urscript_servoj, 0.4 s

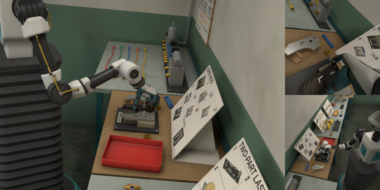R joints 8 19 104 20 -74 0, 484 -317 58, 0 0 -100, 100 8 0, 96, tips 15 -10 124, 24 104 125, 6 104 125, -10 40 66, -21 39 59. Torso joints 435. Base. Camera -193 -1529 764, 43 80 -42, 89 -44 9
servoj([0.1416, 0.3365, 1.8142, 0.3565, -1.2950, 0.0028])
rq_move(0)
set_thumb([0.015, -0.010, 0.124])
set_index([0.024, 0.104, 0.125])
set_middle([0.006, 0.104, 0.125])
set_ring([-0.010, 0.040, 0.066])
set_little([-0.021, 0.039, 0.059])
set_torso([0.435])
set_base([0.000, 0.000, 0.0000])

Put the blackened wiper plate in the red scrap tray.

servoj([0.1314, 0.3397, 1.8142, 0.3645, -1.2849, -0.0018])
rq_move(61)
set_thumb([0.016, 0.014, 0.126])
set_index([0.023, 0.091, 0.127])
set_middle([0.006, 0.091, 0.125])
set_ring([-0.010, 0.040, 0.065])
set_little([-0.021, 0.039, 0.058])
set_base([0.000, 0.000, 0.0001])
